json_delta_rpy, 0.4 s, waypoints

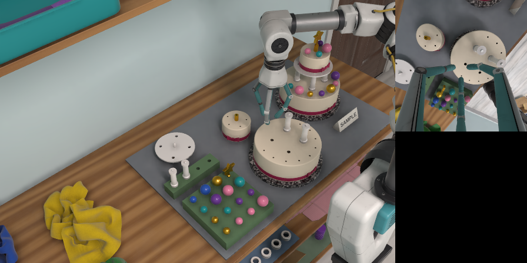R 470 -155 199, 0 0 -100, -100 -2 0, 34, tips 0 -23 199, 20 12 200, -20 12 199. Camera -177 645 1158, 56 -44 -71, -65 -76 -4

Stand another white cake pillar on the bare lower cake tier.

{"arm": {"position": {"x": 51.7, "y": 153.7, "z": -29.7}, "rotation": {"roll": 0.2, "pitch": -0.1, "yaw": 0.0}, "thumb": {"thumb_x": 0.0, "thumb_y": -1.0, "thumb_z": 1.0}, "index": {"index_x": 1.0, "index_y": 1.0, "index_z": 0.0}, "middle": {"middle_x": -1.0, "middle_y": 1.0, "middle_z": 1.0}}}
